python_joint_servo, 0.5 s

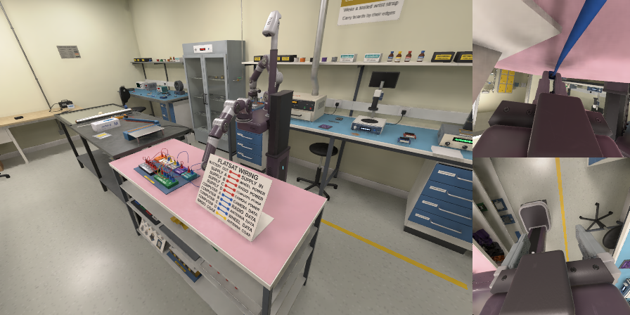R joints 19 -19 44 110 0 45 -19, 308 -272 312, 0 0 -100, 0 -100 0, 94. L joints 98 82 28 36 131 -75 148, -157 558 29, -67 -47 -57, 57 -82 1, 12. Torso joints 860. Base. Camera -842 1335 773, 58 -67 -47, -77 -64 -3
right.servo_j([0.331, -0.329, 0.770, 1.918, 0.000, 0.784, -0.331])
right.gripper.move(0.094)
left.servo_j([1.712, 1.423, 0.483, 0.636, 2.279, -1.303, 2.583])
left.gripper.move(0.012)
torso.move(0.860)
base.move(0.000, 0.000, 0.000)

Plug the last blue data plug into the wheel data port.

left.servo_j([1.604, 1.170, 0.645, 0.883, 2.021, -1.293, 2.446])
left.gripper.move(0.000)
